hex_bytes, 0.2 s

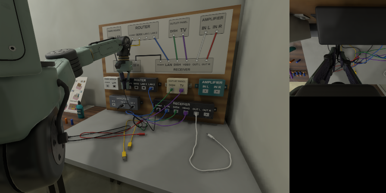R -118 136 789, 1 100 4, 94 0 -35, 11. Base. Camera 1130, 0 25 97, 100 2 0

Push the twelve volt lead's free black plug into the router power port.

81980380A8008007F1FCD800800800
